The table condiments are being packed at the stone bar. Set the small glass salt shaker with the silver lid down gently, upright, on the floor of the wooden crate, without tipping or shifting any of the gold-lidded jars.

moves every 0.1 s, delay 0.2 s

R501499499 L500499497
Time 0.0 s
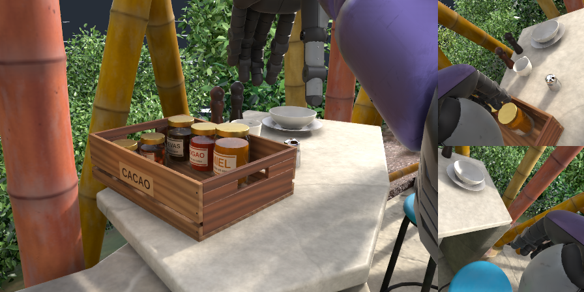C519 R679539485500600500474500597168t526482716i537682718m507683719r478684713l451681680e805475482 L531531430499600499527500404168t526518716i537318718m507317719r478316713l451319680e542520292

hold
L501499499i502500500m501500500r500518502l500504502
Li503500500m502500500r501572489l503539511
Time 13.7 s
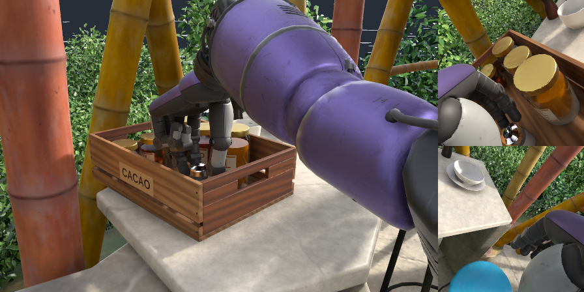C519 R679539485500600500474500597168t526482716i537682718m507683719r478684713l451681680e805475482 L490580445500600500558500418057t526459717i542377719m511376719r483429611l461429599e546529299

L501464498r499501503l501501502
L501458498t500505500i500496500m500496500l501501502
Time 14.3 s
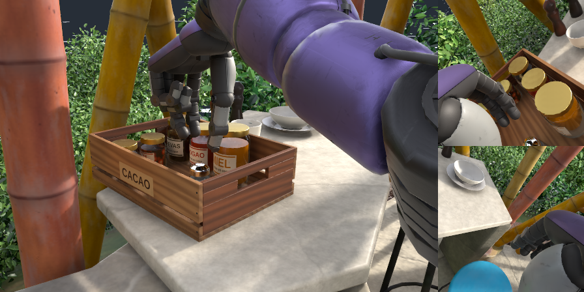C519 R679539485500600500474500597168t526482716i537682718m507683719r478684713l451681680e805475482 L491558444499600500558501418072t526467717i542369719m511368719r483430616l463431603e541521300

L511468483
L513479480
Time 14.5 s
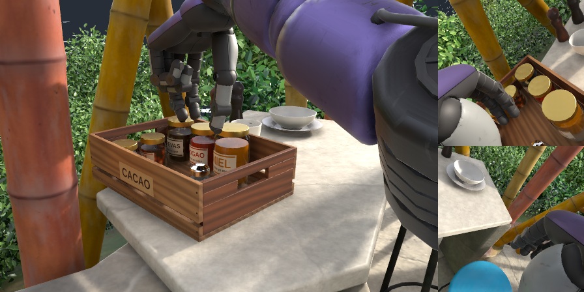C519 R679539485500600500474500597168t526482716i537682718m507683719r478684713l451681680e805475482 L492548443499600501558501418077t526469717i542366719m511366719r483430616l463431604e539517301

L512490482
L509496487
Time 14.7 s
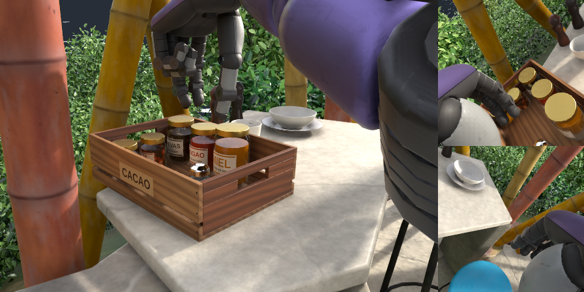C519 R679539485500600500474500597168t526482716i537682718m507683719r478684713l451681680e805475482 L494541439498600501558502418077t526470717i542366719m511366719r483430616l463431604e538514299

L506500493
L503500497
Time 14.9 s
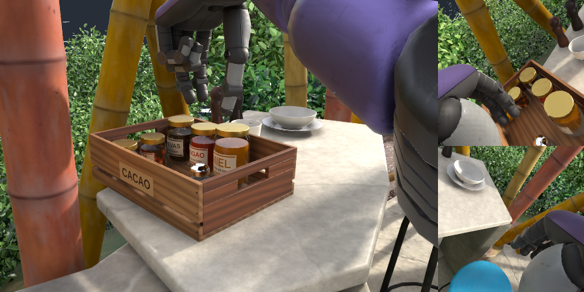C519 R679539485500600500474500597168t526482716i537682718m507683719r478684713l451681680e805475482 L496539436498600502558502419077t526470717i542366719m511366719r483430616l463431604e539515294

hold
hold
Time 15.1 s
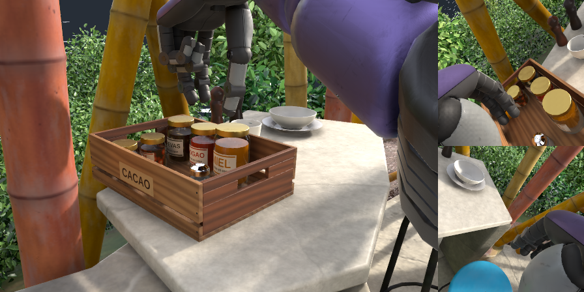C519 R679539485500600500474500597168t526482716i537682718m507683719r478684713l451681680e805475482 L497539435499600501558502419077t526470717i542366719m511366719r483430616l463431604e539515294

hold
hold
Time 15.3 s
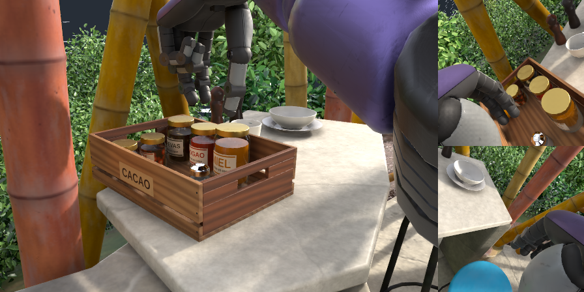C519 R679539485500600500474500597168t526482716i537682718m507683719r478684713l451681680e805475482 L497539435499600500558500418077t526470717i542366719m511366719r483430616l463431604e539515295

hold
hold
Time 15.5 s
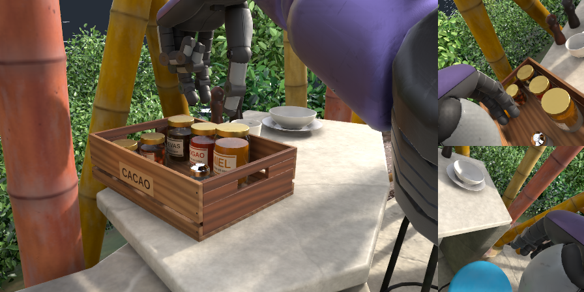C519 R679539485500600500474500597168t526482716i537682718m507683719r478684713l451681680e805475482 L497539435500600500558500418077t526470717i542366719m511366719r483430616l463431604e539514295

hold
L501499498
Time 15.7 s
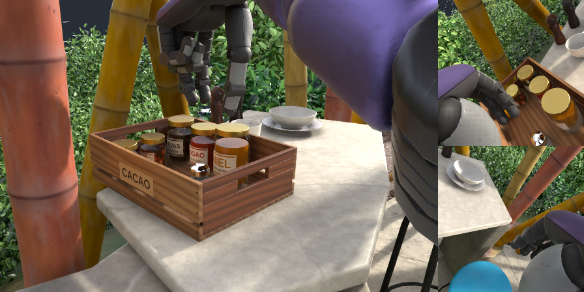C519 R679539485500600500474500597168t526482716i537682718m507683719r478684713l451681680e805475482 L497539435500600500558500418077t526470717i542366719m511366719r483430616l463431604e539514295

hold
hold
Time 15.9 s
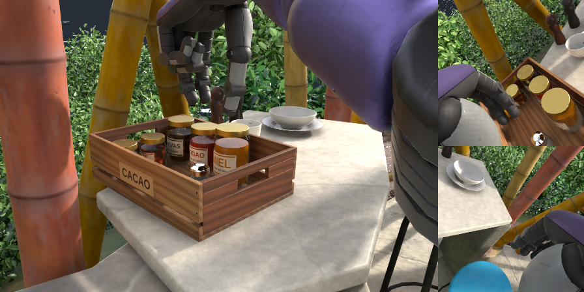C519 R679539485500600500474500597168t526482716i537682718m507683719r478684713l451681680e805475482 L497539435500600500558500418077t526470717i542366719m511366719r483430616l463431604e539514295

hold
hold
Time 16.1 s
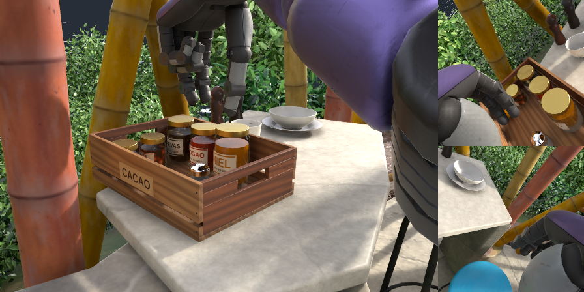C519 R679539485500600500474500597168t526482716i537682718m507683719r478684713l451681680e805475482 L497539435500600500558500418077t526470717i542366719m511366719r483430616l463431604e539514295

hold
hold
